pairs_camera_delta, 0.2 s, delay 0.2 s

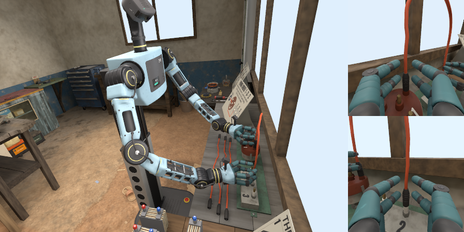R 331 234 759, 99 -14 -1, 5 44 -90, 22, tips 19 -19 131, 19 19 131, -19 20 131, -19 -19 131. L 394 110 879, 58 28 -77, -80 36 -48, 22, tips 18 19 131, 19 -19 131, -19 -19 131, -19 20 131. Base. Camera 708, -11 -89 -44

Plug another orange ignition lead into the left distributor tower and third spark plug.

R: position x=-40 y=-3 z=-2 rotation rx=-6.5 ry=-4.5 rz=+2.7 grip=+1 thumb thumb_x=+0 thumb_y=+0 thumb_z=+0 index index_x=+0 index_y=+0 index_z=+0 middle middle_x=+0 middle_y=+0 middle_z=+0 ring ring_x=+0 ring_y=-1 ring_z=+0 | L: position x=-28 y=-15 z=+29 rotation rx=+7.8 ry=+1.3 rz=+0.7 grip=-1 thumb thumb_x=+0 thumb_y=+0 thumb_z=+0 index index_x=+0 index_y=+0 index_z=+0 middle middle_x=+0 middle_y=+0 middle_z=+0 ring ring_x=+0 ring_y=+0 ring_z=+0 | base forward=+0 left=+0 turn_left=+0.0
